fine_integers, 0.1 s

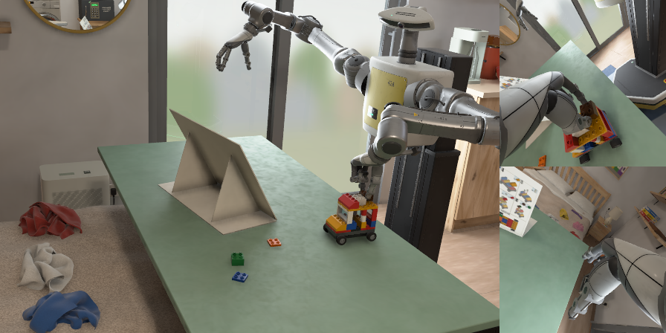R 510 -443 329, 0 0 -100, 100 0 0, 104, tips 9 -10 133, 25 112 135, 6 113 135, -11 113 131. L 427 408 128, 1 -2 -100, 4 100 -2, 13, tips 15 -31 134, 23 -71 135, 7 -48 67, -11 -46 60. Base. Camera 1351 1678 749, -38 -86 -34, -92 38 6
50953,-44269,32894,-22218,-22192,-63,10370,875,-1002,13306,2487,11227,13491,649,11269,13534,-1136,11310,13134,42744,40814,12769,630,31323,-269,1264,1538,-3091,13356,2254,-7129,13494,741,-4820,6742,-1069,-4618,6030,0,0,0

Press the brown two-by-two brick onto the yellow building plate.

50983,-44243,32883,-22222,-22202,-37,10370,876,-993,13308,2491,11221,13493,655,11266,13535,-1140,11305,13136,42612,40860,11536,641,31357,-274,34,1789,-6197,12155,2170,-4065,12212,740,-4806,6784,-1065,-4535,6092,1,-2,-1
